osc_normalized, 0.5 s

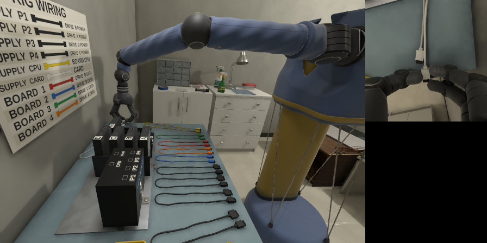R -109 -1158 815, 5 -2 -100, -26 -97 0, 8, tips 0 -17 158, 15 14 160, -15 13 159. Base. Camera 788 -901 1231, -91 9 -41, 7 100 7

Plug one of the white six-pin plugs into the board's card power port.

[-0.031, 0.004, 0.009, 0.000, 0.000, 0.000, 1.00, 0.000, 0.000, 0.000, 0.000, 0.000, 0.000, 0.000, 0.000, 0.000, 0.000, 0.000, 0.000]
